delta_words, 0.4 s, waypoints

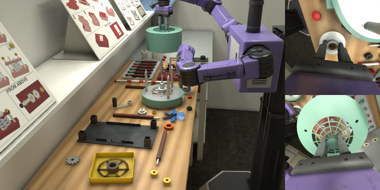R 115 385 1826, 0 100 0, -74 0 67, 35. L 217 681 1582, 0 100 0, -89 0 45, 37. Base. Camera 704, -1 41 91, 100 3 0

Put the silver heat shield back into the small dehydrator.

R up 1 close 10 L left 5 up 85 near 9 cw 3 close 10 B500500500
